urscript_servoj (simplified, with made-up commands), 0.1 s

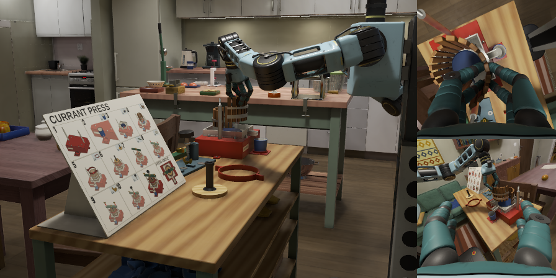R joints -33 21 58 141 -59 85 -128, 304 -289 301, 51 84 -19, 81 -54 -22, 112, tips 19 -66 131, 19 66 131, -19 66 131, -19 -66 131. L joints 71 16 -60 77 83 -98 32, 504 -19 207, -13 -30 -95, -92 40 0, 2, tips 18 9 130, 19 -9 131, -19 -10 131, -19 9 131. Torso joints 711. Base. Camera 27 1590 424, 35 -91 -21, -93 -35 0
right: servoj([-0.5720, 0.3723, 1.0189, 2.4677, -1.0237, 1.4775, -2.2426])
right: rq_move(0)
right: set_thumb([0.019, -0.066, 0.131])
right: set_index([0.019, 0.066, 0.131])
right: set_middle([-0.019, 0.066, 0.131])
right: set_ring([-0.019, -0.066, 0.131])
left: servoj([1.2417, 0.2821, -1.0420, 1.3448, 1.4480, -1.7073, 0.5646])
left: rq_move(250)
left: set_thumb([0.018, 0.009, 0.130])
left: set_index([0.019, -0.009, 0.131])
left: set_middle([-0.019, -0.010, 0.131])
left: set_ring([-0.019, 0.009, 0.131])
set_torso([0.711])
set_base([0.000, 0.000, 0.0000])

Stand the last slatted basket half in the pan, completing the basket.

right: servoj([-0.5724, 0.3704, 1.0197, 2.4685, -1.0221, 1.4787, -2.2438])
left: servoj([1.2066, 0.2344, -1.0802, 1.2434, 1.4063, -1.6470, 0.4464])
left: rq_move(255)
left: set_thumb([0.018, -0.004, 0.124])
left: set_index([0.019, 0.012, 0.119])
left: set_middle([-0.019, 0.013, 0.118])
left: set_ring([-0.019, -0.014, 0.118])
